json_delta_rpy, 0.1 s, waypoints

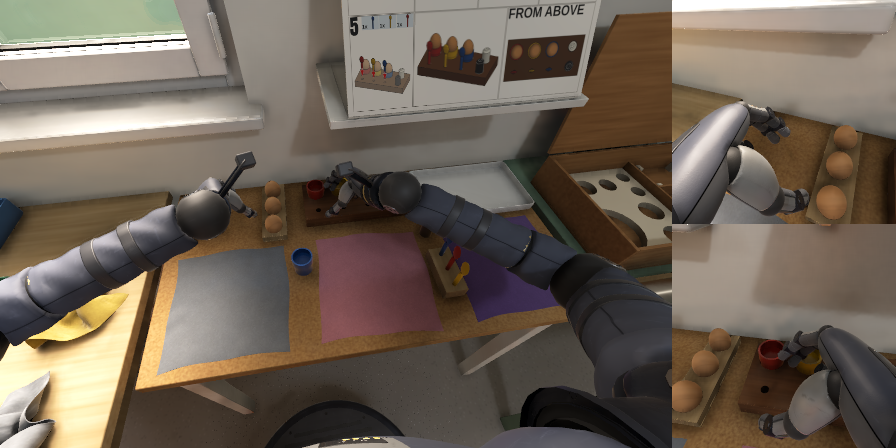R 596 -83 96, 17 56 -81, 98 -18 8, 67, tips 15 6 124, 24 87 126, 6 87 125, -10 41 66, -22 39 60. L 592 120 123, 37 -34 -86, -77 -64 -8, 64, tips 15 -7 124, 24 -86 125, 6 -86 125, -9 -40 66, -21 -39 60. Base. Head -10 52. Camera 124 -13 609, 61 -11 -79, -17 -98 0

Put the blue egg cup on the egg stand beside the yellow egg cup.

{"right": {"position": {"x": -32.2, "y": 22.1, "z": -0.1}, "rotation": {"roll": 0.6, "pitch": 0.4, "yaw": 3.5}, "thumb": {"thumb_x": 0.1, "thumb_y": -0.7, "thumb_z": 0.0}, "index": {"index_x": 0.0, "index_y": 0.2, "index_z": 0.0}, "middle": {"middle_x": 0.0, "middle_y": 0.2, "middle_z": 0.0}, "ring": {"ring_x": -0.1, "ring_y": 0.1, "ring_z": -0.6}, "little": {"little_x": 0.3, "little_y": -0.1, "little_z": 0.0}}, "left": {"position": {"x": 0.0, "y": -0.2, "z": -0.3}, "thumb": {"thumb_x": 0.1, "thumb_y": 0.8, "thumb_z": 0.0}, "index": {"index_x": 0.0, "index_y": -0.2, "index_z": 0.0}, "middle": {"middle_x": 0.0, "middle_y": 0.1, "middle_z": 0.0}, "ring": {"ring_x": 0.0, "ring_y": 0.1, "ring_z": 0.0}, "little": {"little_x": 0.2, "little_y": 0.0, "little_z": 0.0}}, "head": {"pan": 0.0, "tilt": -0.2}}
